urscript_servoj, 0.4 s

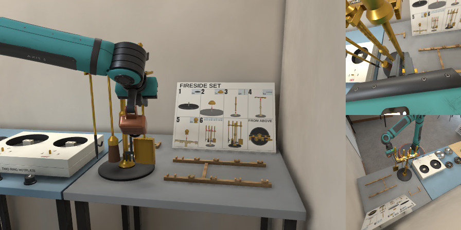R joints 63 5 99 58 71 86, 528 -529 259, 80 18 -57, 22 -97 0, 8. Base. Camera -295 -881 425, 93 29 -23, 29 -96 -2
servoj([1.1026, 0.0811, 1.7347, 1.0038, 1.2348, 1.4994])
rq_move(237)
set_base([0.000, 0.000, 0.0000])

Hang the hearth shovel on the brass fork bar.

servoj([1.0972, 0.0815, 1.7348, 1.0045, 1.2233, 1.5075])
rq_move(254)
set_base([0.000, 0.000, 0.0003])
